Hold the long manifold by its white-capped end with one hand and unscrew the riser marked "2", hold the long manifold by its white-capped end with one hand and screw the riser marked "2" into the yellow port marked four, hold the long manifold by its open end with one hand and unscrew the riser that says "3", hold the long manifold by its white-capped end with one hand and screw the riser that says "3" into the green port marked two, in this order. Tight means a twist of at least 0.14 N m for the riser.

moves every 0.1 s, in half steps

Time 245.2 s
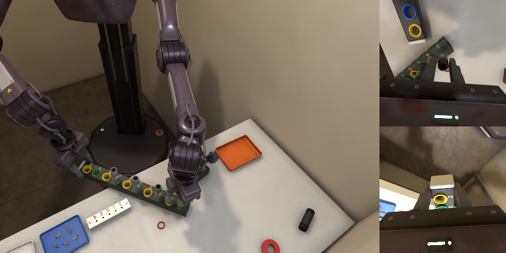C550 R427698365522597492534500594045e358612419 L507681335499600500553500415026e495621425

L497498503501390498500
L498498506500388500500
L498498506500388500500
L497496503501388498500
L499496502501388498500e484474480
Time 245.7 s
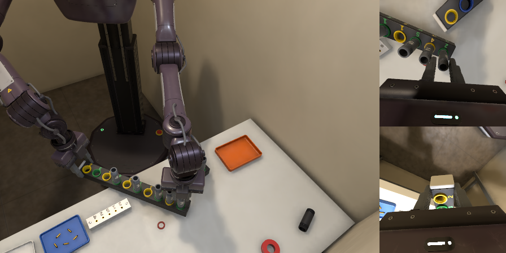C550 R427698365523597492534500594045e358612419 L507681335500600500600500506026e491622425

L499496504500390500500
L498498506500390500500
L499496504501388498500
L498496506501396498474
L498496506501436498500
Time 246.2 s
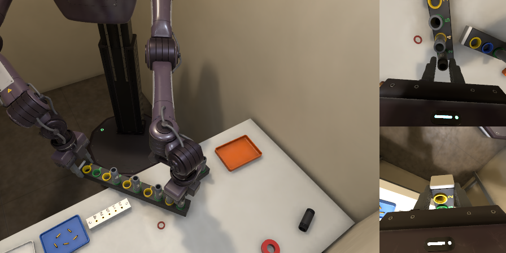C550 R427698365523597492534500594045e358612419 L507681335500600500550500587026e488616420

L498498506500478500500
hold
hold
hold
L500496506500508500500
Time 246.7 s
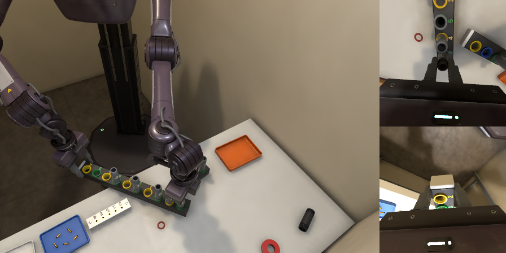C550 R427698365523597492534500594045e358612419 L507681334500600500547500588020e487615419

L500496506500548500500
L500496506500590500500
L498496506498608499500
L499496504498610499500
L499496504500610500500
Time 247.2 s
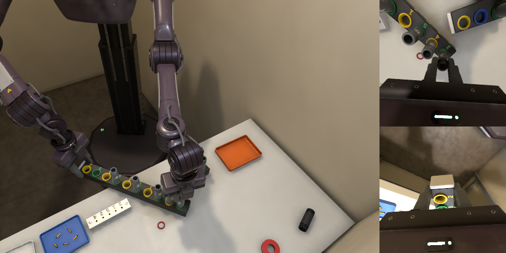C550 R427698365522597492534500594045e357612419 L507681335500600500598500521020e490621423

L499496504500610500500
L498496506498610499500
L498496506498610499500
L498498506500610500500
L497498503500610500500
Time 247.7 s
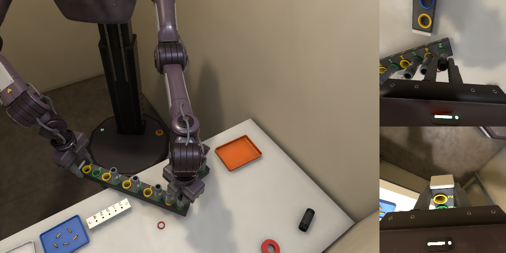C550 R427698365522597492534500594045e357612419 L507681335500600500567500425020e494622425

L497496503500610500500
L496496505500612500500
L496496505500612500500
L496496505500610500500e516468484
L496498505500610500500
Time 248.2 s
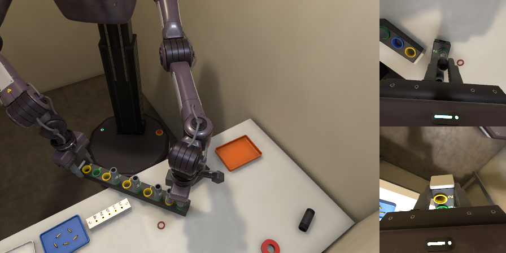C550 R427698365522597492534500594045e357612419 L507681334500600500468500405020e498617423

L496496505500610500500
L498496506500610500500
L498496506500604500500
L497496508500566500500
hold
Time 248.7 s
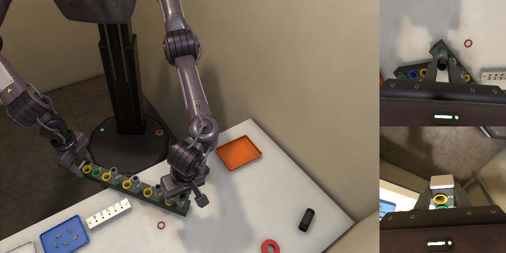C550 R427698365522597492534500594045e358612419 L507681334500600500409500458020e502608419

hold
hold
hold
L497496508500546500500
L497496508500584500500
L500496506500564500500
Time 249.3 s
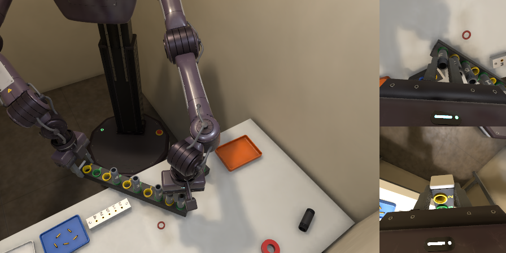C550 R427698365522597492534500594045e358612419 L507681334500600500400500494021e502605417

hold
hold
hold
hold
L497496508498540499500
L497496508498572499500e497504501
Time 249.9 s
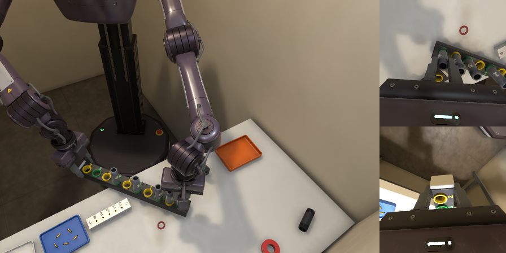C550 R427698365522597492534500594045e358612419 L507681334500600500401500517020e502604417

L497496508500554500500e496504501
Le494500498
L497496508500506500500
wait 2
L497496508500500500510
L497496508500500500506
hold
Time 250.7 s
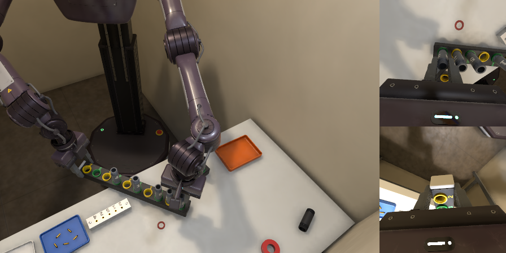C550 R427698365522597492534500594045e358612419 L507681334500600500405500532020e502605418

hold
hold
hold
hold
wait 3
L496470507500496500500
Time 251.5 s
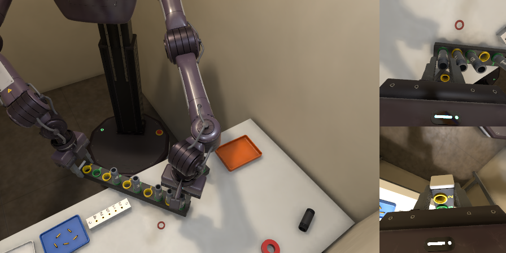C550 R427698365523597492534500594045e358612419 L507681335500600500405500532026e502605418

L494444506498494499514
L483442513489494501500
L468458525484494503500e498556525
L466474531484496505500e483568530
L467486529484496503500e471562528
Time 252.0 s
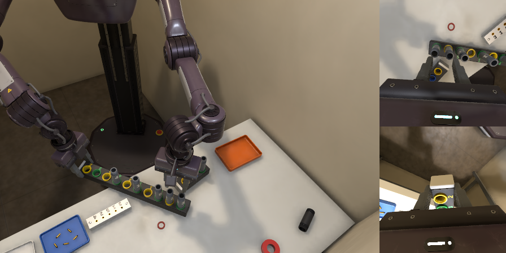C550 R427698365522597492534500594045e358612419 L502669338498599488404501527040e502615422

L464490526486498504500e461558527
L461492527486498504500e442562533
L452492536480496504500e426574551
L442494546475494506500e428582570
L434496552470494507500e455582595
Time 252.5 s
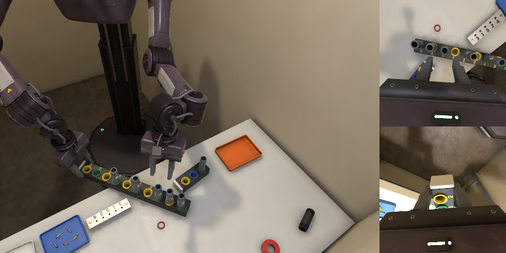C550 R427698365522597492534500594045e358612419 L490668347495595468402502522040e484635435

L428496551468494508500e498578613
L430500544468494508500e542564613
L440506534472496507500e577542596
L451514519478498507500e590518571
L464518507483500507500
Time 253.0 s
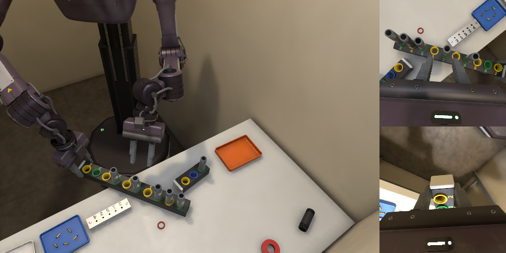C550 R427698365522597492534500594045e358612419 L476669355492584447401501517040e494649462

L480514504
hold
hold
hold
hold
hold
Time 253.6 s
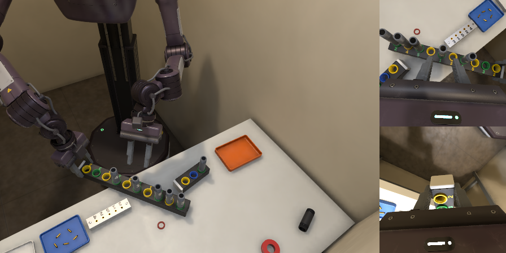C550 R427698365523597492534500594045e358612419 L473671355490582444401500517040e500649466

L500500500
L501500498
L501500498
hold
hold
hold
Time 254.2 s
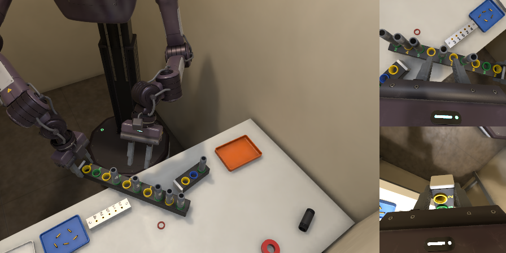C550 R427698365523597492534500594045e358612419 L474672355490582444401500517040e500649465

L497510495
L494524485497500501500
L496530482
L497526484
L496522486
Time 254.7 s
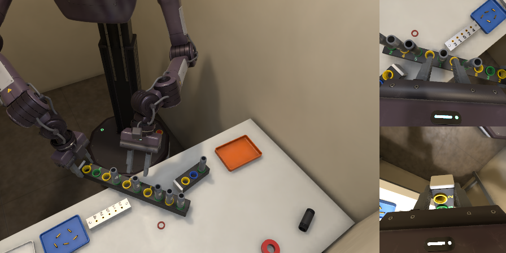C550 R427698365523597492534500594045e358612419 L473677351490582443401500517040e505647464

L496520488
L496518488
L496518488500500500491
L498518489
L497516490
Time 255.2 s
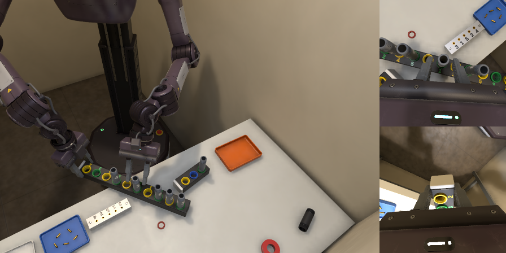C550 R427698365523597492534500594045e358612419 L472683347490582443401499517040e506645461

L499514491
L498514493
L497506495
hold
hold
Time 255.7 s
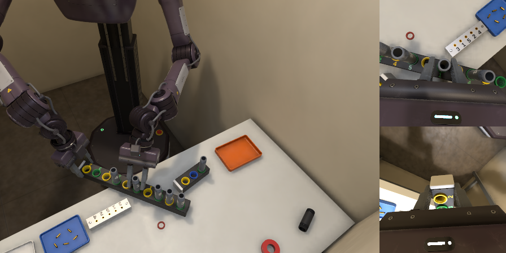C550 R427698365523597492534500594045e358612419 L472686345490582443401499517031e507645459

R499498502498500499521 L499498504500500500469
hold
hold
hold
hold
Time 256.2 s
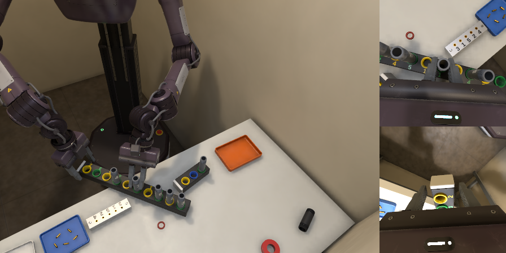C550 R427698365523597491534500594066e358612419 L472686345490582443401499517020e507645459

hold
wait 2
L514476496e490500492
L534452488e489498483
L556436477e494490473
L575436477e501486466
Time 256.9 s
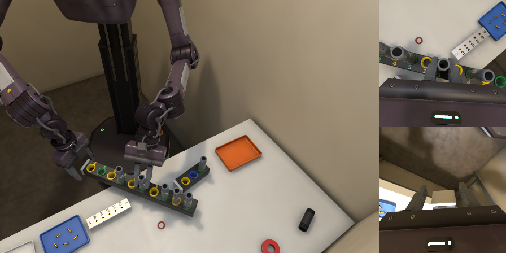C550 R427698365523597491534500594066e357612419 L479679342490582444401500517020e506644457

L588442483498490499500e507486473
L596450492498480499500e511488485
L602468503498470499500e520490498
L607484513500464500500e527494509
L611494516500462500500e529494514
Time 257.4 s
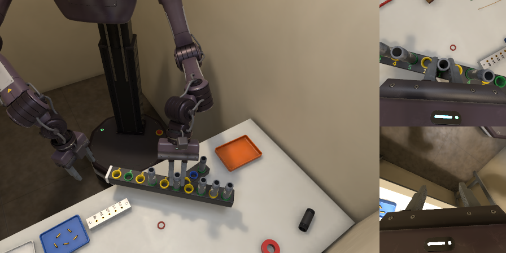C550 R427698365523597491534500594066e357612419 L503670340500582442400500500020e510642456

L609492516498460499500e528492512
L608494518500460500500e528490510
L608494518500460500500e528488503
L606494517500460500500e529486501
L606494519500460500500e530484500
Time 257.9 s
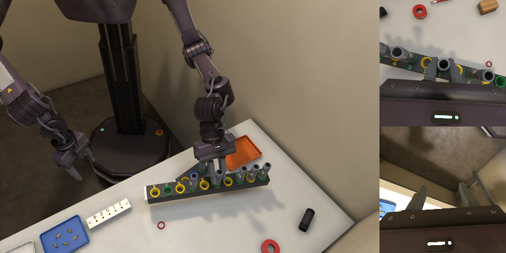C550 R427698365523597491534500594066e357612419 L537670344523582447409499460020e517640459

L606492519498460499500e529480495
L599494519499462497500e526478492
L587494517500466500500
L573496514500472500500
L551506511500480500500
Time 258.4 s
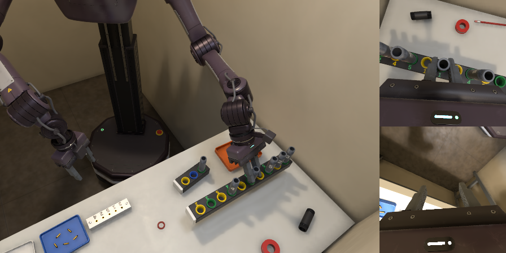C550 R427698365523597491534500594066e357612419 L563670348539582458427499432020e524635458

L529516508500488500500
L511510506
hold
hold
hold
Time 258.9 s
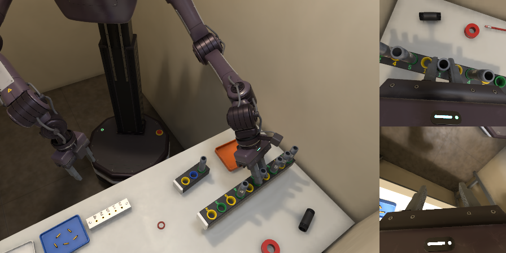C550 R427698365523597491534500594066e357612419 L568673348541582460431500428020e525634458

hold
hold
L495494503
L493492502
hold
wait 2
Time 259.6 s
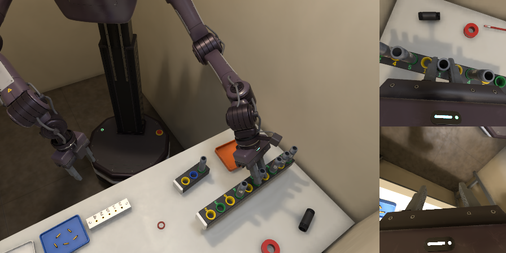C550 R427698365523597491534500594066e357612419 L567673348541582460431500428020e525634458

L497514503
L497532503
L498536506
L499528504
L497522503
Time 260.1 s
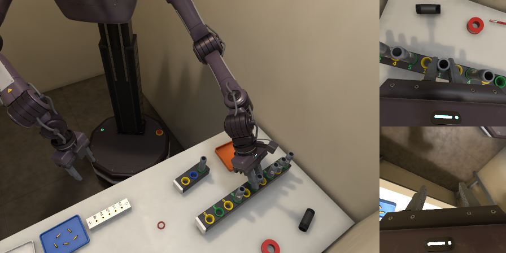C550 R427698365523597491534500594066e357612419 L567682348541582460431500428020e526634459

L496516505
L496512505
L497512503498498499514
L499506502
L499498504500500500500
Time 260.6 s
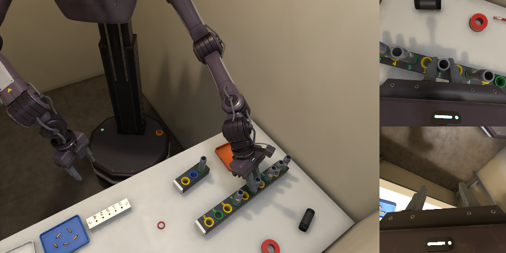C550 R427698365523597491534500594066e357612419 L567686348542582460431499427020e526634459

hold
hold
hold
hold
hold
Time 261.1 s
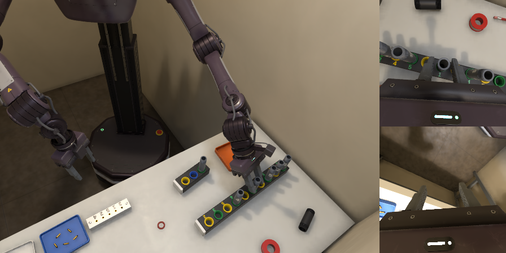C550 R427698365523597491534500594066e357612419 L567686348542582460431499427034e526634459

hold
hold
L487476513
L476456521e495514515
L474450527e490516518
L472452526500500500540
